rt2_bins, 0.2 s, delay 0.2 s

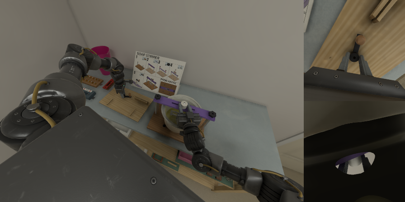R 527 127 212, 79 61 -5, -61 79 0, 37. L 470 609 32, 0 0 -100, -84 -54 0, 29. Base. Head 37 51. Camera 111 46 720, 51 38 -78, 60 -80 0

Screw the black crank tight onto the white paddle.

0 128 128 128 128 128 128 192 131 118 152 128 128 124 255 128 128 128 128 128
